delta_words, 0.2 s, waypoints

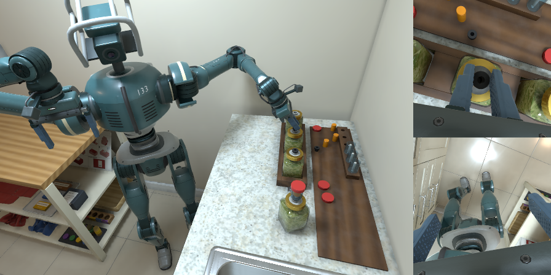R -408 365 521, 0 100 0, -96 0 -29, 110. L 300 599 803, 55 83 -10, -19 1 -98, 21. Base. Camera 761, -7 61 79, 99 11 0

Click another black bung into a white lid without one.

R up 1 L right 2 down 2 cw 1 close 10 B500500500
